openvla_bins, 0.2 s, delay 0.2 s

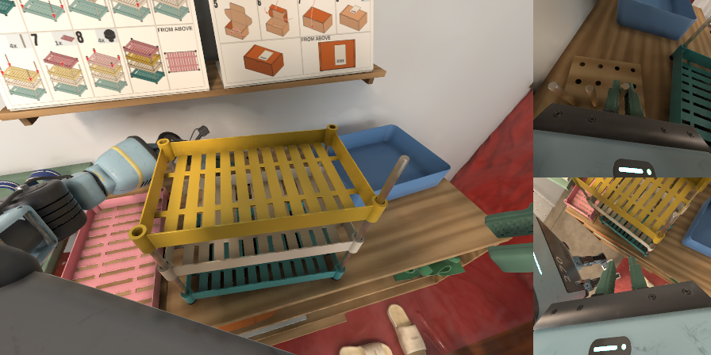R 197 51 178, -49 36 79, 51 -62 60, 24. L -121 -40 758, 78 21 59, 32 68 -66, 11. Base. Head 15 46. Camera 622, 0 -70 -72

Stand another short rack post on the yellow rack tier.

128 128 128 128 128 128 55 114 126 113 128 130 128 0 128 128 128 128 128
